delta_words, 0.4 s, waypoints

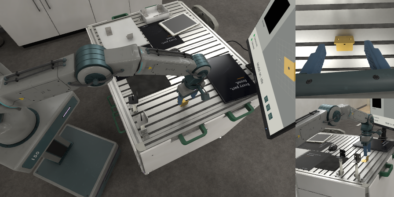R 168 655 397, -1 100 0, -88 -1 -47, 66. Camera 723, -2 85 52, 100 2 0

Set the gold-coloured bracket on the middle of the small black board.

R right 1 down 49 away 1 cw 4
